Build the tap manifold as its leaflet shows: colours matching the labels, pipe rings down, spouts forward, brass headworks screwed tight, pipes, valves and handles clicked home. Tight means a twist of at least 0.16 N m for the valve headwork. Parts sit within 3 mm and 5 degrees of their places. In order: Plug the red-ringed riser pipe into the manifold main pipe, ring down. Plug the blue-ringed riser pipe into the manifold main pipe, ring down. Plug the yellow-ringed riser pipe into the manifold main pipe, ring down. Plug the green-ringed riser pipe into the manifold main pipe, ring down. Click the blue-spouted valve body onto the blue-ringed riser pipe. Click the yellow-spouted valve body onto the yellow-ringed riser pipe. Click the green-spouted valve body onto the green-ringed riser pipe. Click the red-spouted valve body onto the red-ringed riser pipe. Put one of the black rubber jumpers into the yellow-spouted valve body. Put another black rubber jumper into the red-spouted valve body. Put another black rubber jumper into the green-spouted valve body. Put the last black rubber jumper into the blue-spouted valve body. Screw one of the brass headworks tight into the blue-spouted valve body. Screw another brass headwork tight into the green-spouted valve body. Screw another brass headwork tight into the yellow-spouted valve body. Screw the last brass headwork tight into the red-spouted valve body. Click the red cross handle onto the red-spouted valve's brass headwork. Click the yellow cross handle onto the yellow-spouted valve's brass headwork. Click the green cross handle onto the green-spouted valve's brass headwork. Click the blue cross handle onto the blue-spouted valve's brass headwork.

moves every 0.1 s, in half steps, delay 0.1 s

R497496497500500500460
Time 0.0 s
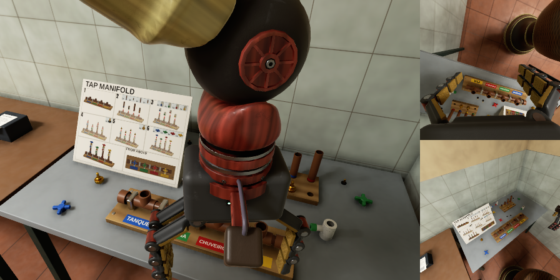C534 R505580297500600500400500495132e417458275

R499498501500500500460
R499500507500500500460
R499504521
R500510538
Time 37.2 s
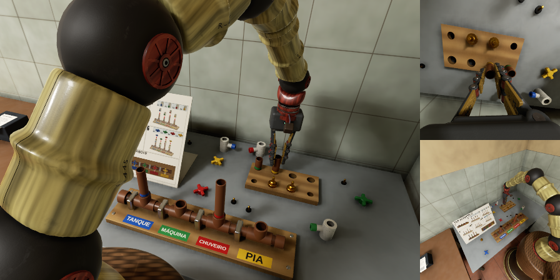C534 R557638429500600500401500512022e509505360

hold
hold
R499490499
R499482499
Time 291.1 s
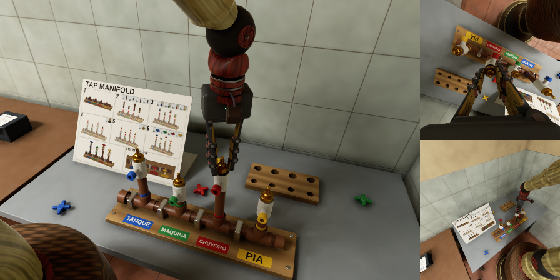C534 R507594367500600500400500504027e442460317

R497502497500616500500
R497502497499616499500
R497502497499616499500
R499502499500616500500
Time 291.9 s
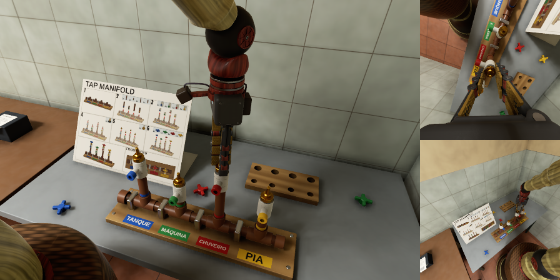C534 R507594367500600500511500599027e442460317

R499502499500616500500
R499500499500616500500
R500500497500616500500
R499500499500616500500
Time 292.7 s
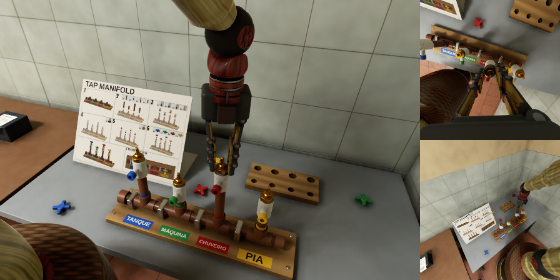C534 R506594368500600500598500481027e442460317

R500498497500572500514
R500498497500540500500
hold
hold
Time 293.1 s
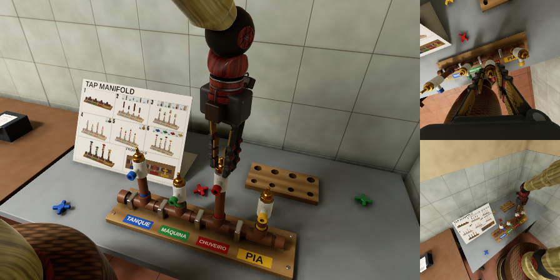C534 R507594368500600500581500441027e442460317

hold
hold
R497496497
hold
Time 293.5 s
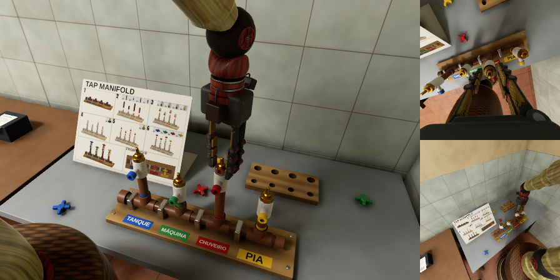C534 R507594367500600500581500441041e442460317

hold
hold
R499496499500496500500
R499496499500474500500
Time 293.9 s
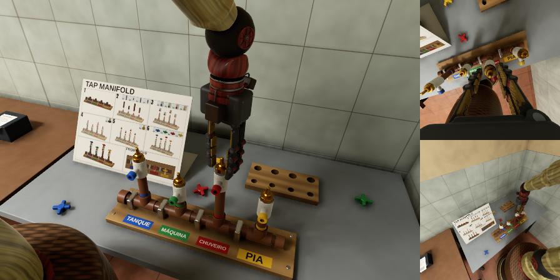C534 R507594367500600500582500442041e442460317

R497496497500446500500
R497496497500414500500
R497496497500392500500
R500498497500382500500
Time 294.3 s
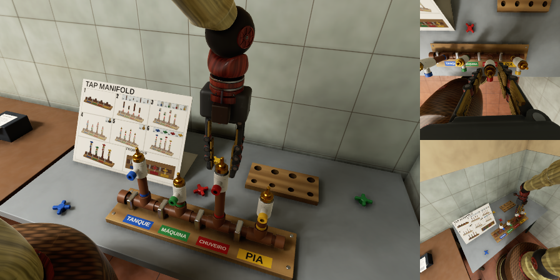C534 R507594368500600500600500494041e442460317

R500498497501378501500
R499496499501378501500
R497496497501378501500
R497496497500378500500
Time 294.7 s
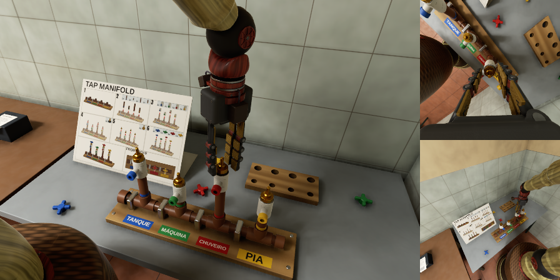C534 R507594368500600500569500572041e442460317

R497498497500378500500
R499496499501380499500
R499496499501380501500
R498496496500378500500
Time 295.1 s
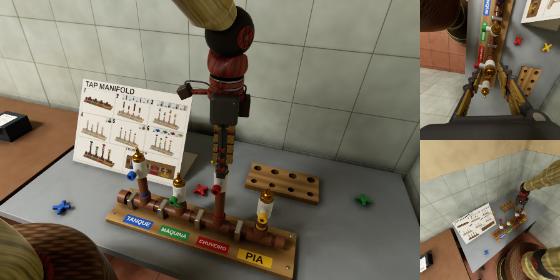C534 R507594368500600500489500599041e442460317

R498498496500378500500
R497498497500378500500
R499496499501380501500
R499496499501380501500
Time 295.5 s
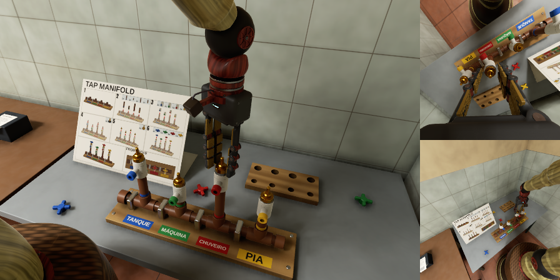C534 R507594367500600500417500556041e442460317

R499496499500378500500
R499498499501378499500
R497498497501378499500
R498496496500378500500
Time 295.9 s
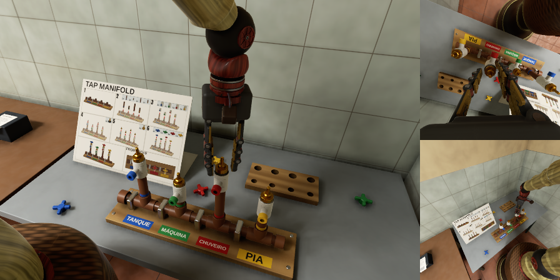C534 R507594367500600500404500473041e442460317

R497496497500378500500
R499496499500380500500
R499498499500380500500
R499496499501378501500
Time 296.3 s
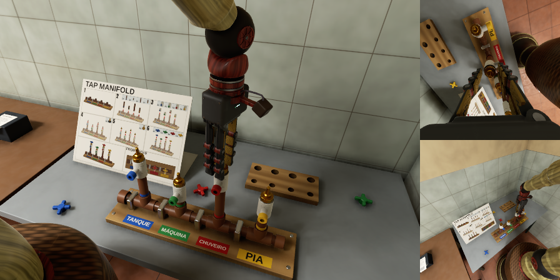C534 R507594367500600500459500409041e442460318

R497496497501382501500
R497496497500400500500
R497498497501424499460
R499498499500458500500
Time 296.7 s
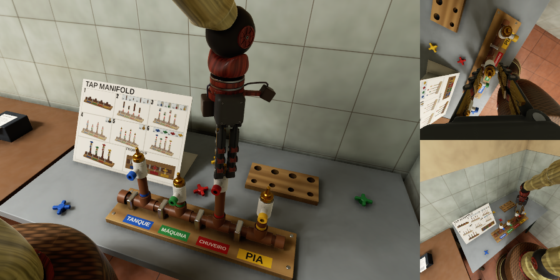C534 R507594368500600500529500404041e442460318

hold
R499496499500498500500
hold
hold
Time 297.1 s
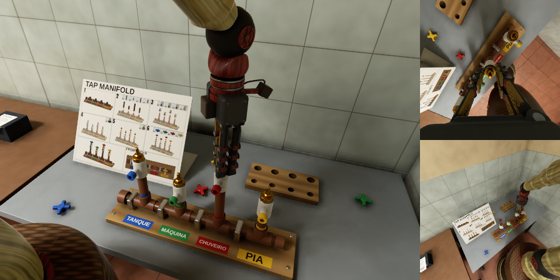C534 R507594368500600500536500407028e442460318

hold
hold
hold
hold
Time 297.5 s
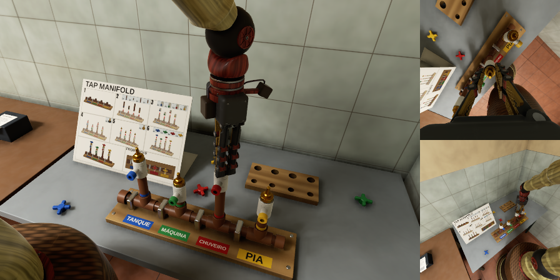C534 R507594368500600500536500407027e442460318

hold
hold
R497496497500526500500
R497496497500558500500
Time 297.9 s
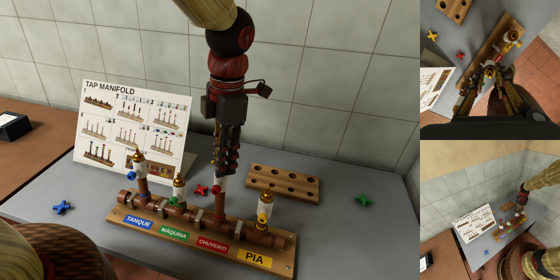C534 R507594368500600500530500405027e442460318

R497496497500588500500
R497496497500608500500
R497496497500618500500
R497496497500622500500
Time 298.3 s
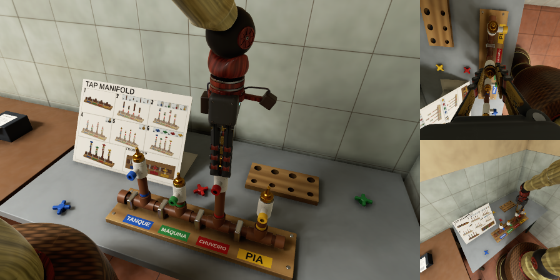C534 R507594367500600500459500409027e442460317

R499496499500622500500
R499496499499622499500
R499496499499622499500
R499496499500622500500
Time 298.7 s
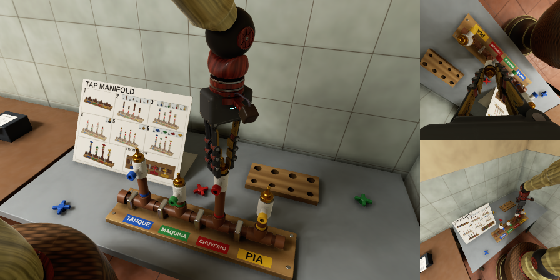C534 R507594367500600500404500472027e442460318

R499496499500622500500
R499496499500622500500
R499496499500622500500
R499496499501622499500
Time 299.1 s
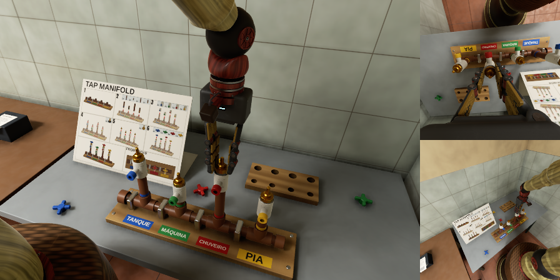C534 R507594367499600500417500556027e442460318

R499496499500620497500
R499496499499620499500
R500496497500622500500
R500496497500622500500
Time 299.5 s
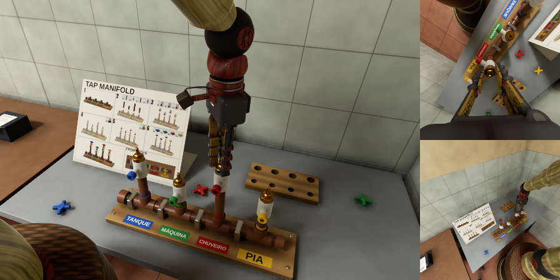C534 R507594368500600500489500599026e442460318

R500496497500622500500
R499496499499622499500
R497496497499622499500
R498496496500622500500
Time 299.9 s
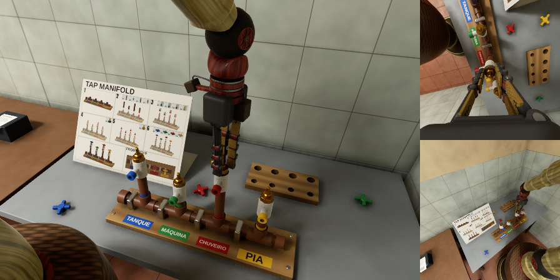C534 R507594368500600500569500573026e442460318

R498496496500622500500
R499496499500622500500
R499496499499620499500
R497496497500618500500
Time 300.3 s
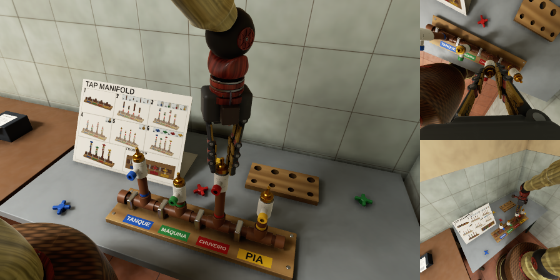C534 R507595368500600500600500494026e442460318

R497496497500600500500
R498496496500576500514
R499496499500542500500
R499496499500516500500
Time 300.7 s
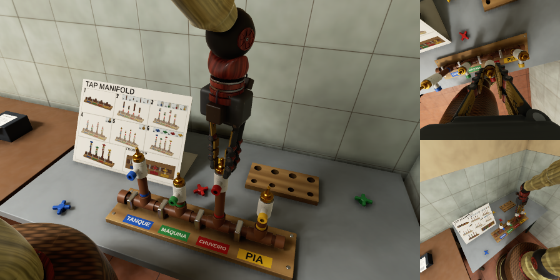C534 R507595367500600500582500442026e442460318

hold
hold
hold
hold
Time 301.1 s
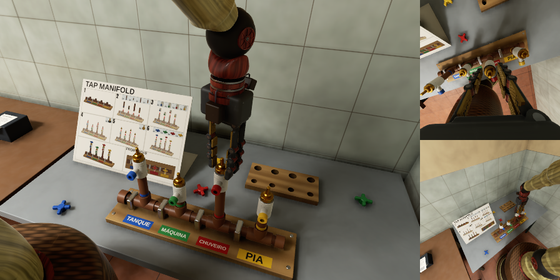C534 R507594368500600500581500441041e442460318

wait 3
R497496497500496500500
R497496497500474500500
R497496497500446500500
R500498497500414500500
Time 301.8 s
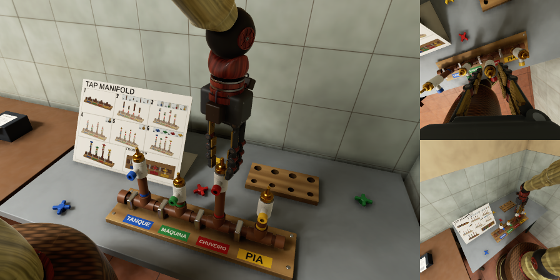C534 R507594368500600500588500452041e442460318

R500498497500392500500
R499496499501380499500
R497496497503378500500
R497496497501378501500
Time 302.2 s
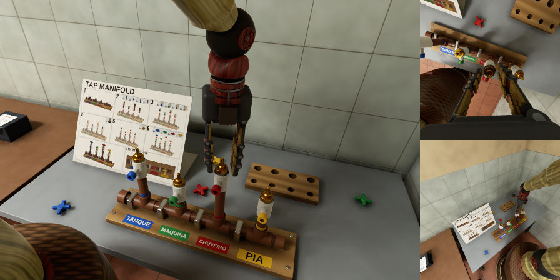C534 R507594368500600500596500527041e442460317

R497498497500378500500
R499496499500378500500
R497496497500380500500
R498496496500380500500
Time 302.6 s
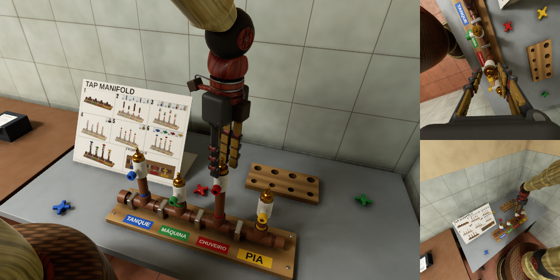C534 R507594368500600500542500591041e442460318

R498498496500378500500
R499498499500378500500
R499496499500378500500
R499496499501378501500
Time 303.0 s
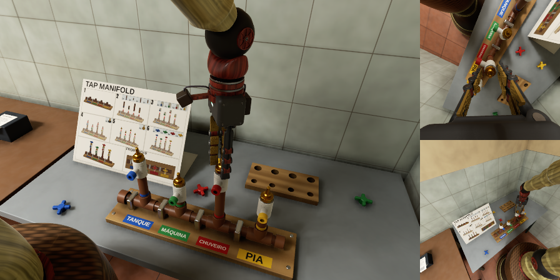C534 R507595367500600500458500591041e442460318

R497496497501378501500
R497498497500380500500
R499496499500380500500
R499496499500378500500
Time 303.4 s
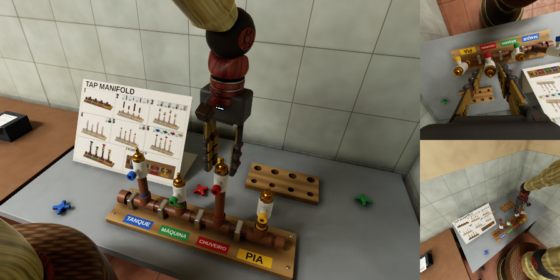C534 R507595367500600500403500526041e442460318

R500496497501378499500
R497498497503378500500
R497496497501380501500
R497496497500380500500
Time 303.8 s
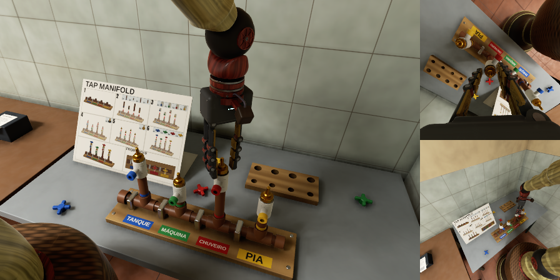C534 R507594367500600500418500443041e442460318

R499496499500378500500
R499498499500378500500
R499498499500382500500
R497498497501400499500
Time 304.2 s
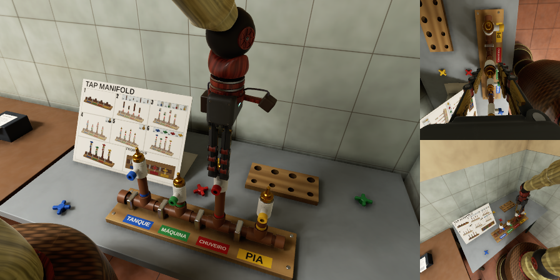C534 R507594368500600500490500400041e442460318

R497496497503424500460
R498496496501458501500
hold
R499496499500498500500
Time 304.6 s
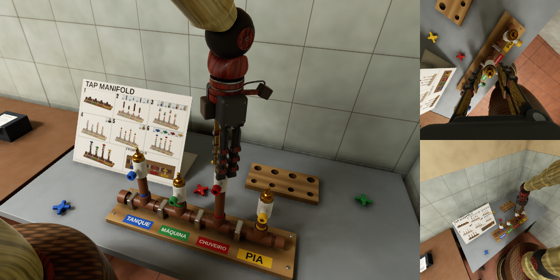C534 R507594367500600500536500407041e442460318

hold
hold
hold
hold
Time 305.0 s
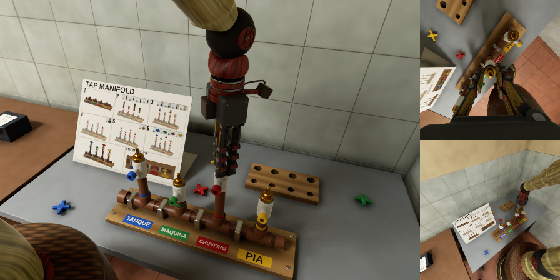C534 R507594368500600500536500407027e442460318

hold
hold
hold
hold
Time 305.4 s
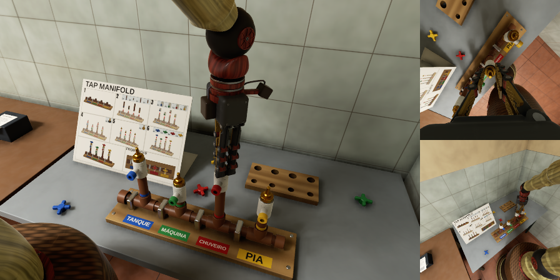C534 R507594368500600500536500407027e442460318

R498498496500528500500
R498498496499558499500
R497498497499588499500
R497498497499608499500
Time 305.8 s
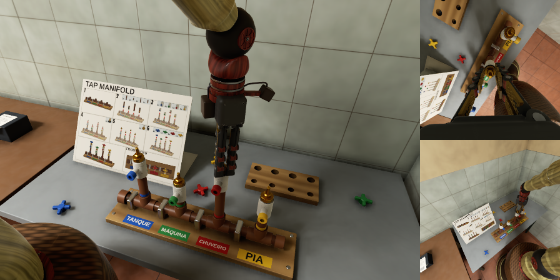C534 R507594368500600500510500400026e442460318

R498498496500620500500
R498498496500622500500
R497498497499622499500
R497498497497620500500
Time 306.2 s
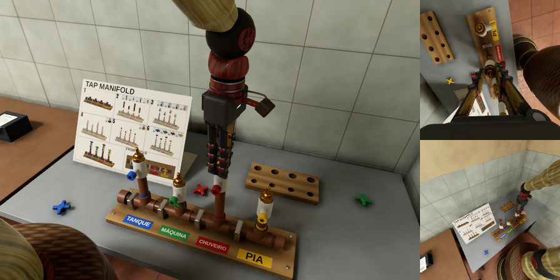C534 R507594367500600501432501427026e442460317

R499498499499622501500
R499498499500622500500
R497498497500622500500
R497498497500622500500
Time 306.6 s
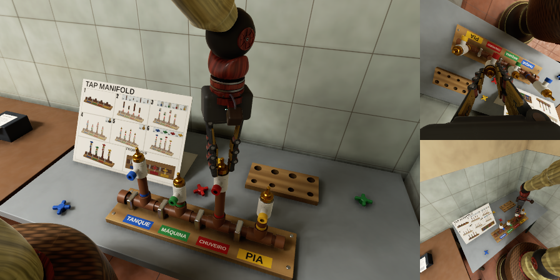C534 R507595367500600500400500505026e442460317

R499498499500622500500
R499498499499622501500
R499498499500622500500
R499498499500622500500
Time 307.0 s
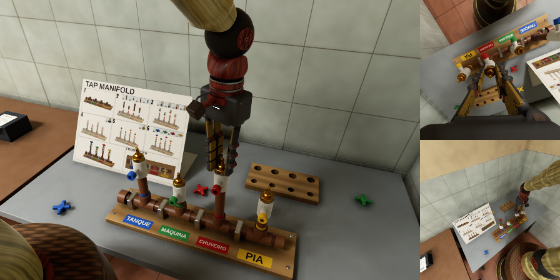C534 R507595367500600500439500580026e442460318

R499498499500622500500
R499498499500622500500
R499498499500622500500
R500498497500622500500
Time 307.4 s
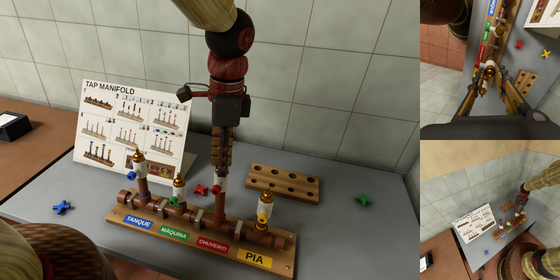C534 R506595367500600500522500598026e442460318

R500498497499622499500
R500498497499622499500
R500498497499622499500
R500498497500622500500
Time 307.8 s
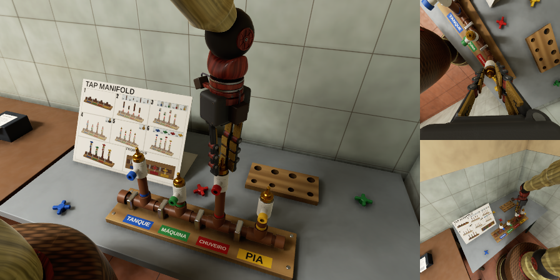C534 R506595368500600500589500546026e442460318

R500498497500622500500
R500498497499618499500
R500498497499600499500
R498498496500576500514
